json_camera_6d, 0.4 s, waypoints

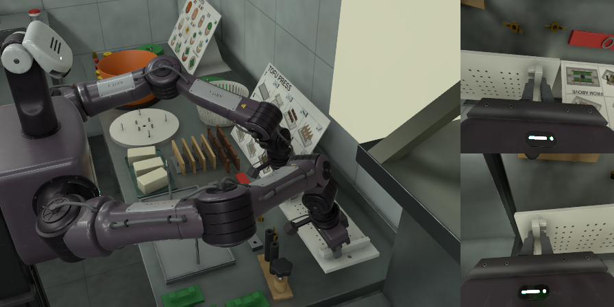R 258 239 1224, 29 71 64, -35 -54 77, 13. L 175 110 1406, 29 71 64, -35 -54 76, 13. Base. Camera 1008, -2 -81 -58
{"right": {"position": [0.258, 0.239, 1.224], "rotation": [-0.889, 0.448, -0.096, -0.353, -0.537, 0.766], "gripper": 0.013}, "left": {"position": [0.175, 0.110, 1.406], "rotation": [-0.890, 0.446, -0.095, -0.353, -0.540, 0.764], "gripper": 0.013}, "base": [0.000, 0.000, 0.000]}

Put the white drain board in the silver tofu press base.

{"right": {"position": [0.247, 0.115, 1.142], "rotation": [-0.889, 0.449, -0.092, -0.352, -0.540, 0.765], "gripper": 0.000}, "left": {"position": [0.164, -0.013, 1.325], "rotation": [-0.890, 0.446, -0.092, -0.349, -0.539, 0.767], "gripper": 0.000}, "base": [0.000, 0.000, 0.000]}
